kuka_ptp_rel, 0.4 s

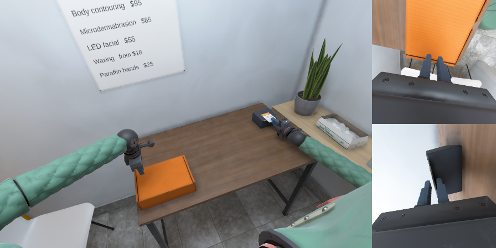R joints -9 35 1 102 -23 -13 148, 750 -538 75, 99 -8 -11, -11 1 -99, 14. L joints 87 61 -106 114 80 -73 -40, 677 328 176, 0 0 -100, -100 9 0, 14. Torso joints 815. Base. Camera 100 245 856, 74 -22 -64, -37 -92 -12

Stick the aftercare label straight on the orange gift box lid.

R: PTP_REL {A1 0.09, A2 0.08, A3 -0.05, A4 -0.20, A5 0.07, A6 0.08, A7 0.01}
R: GRIP(10.0)
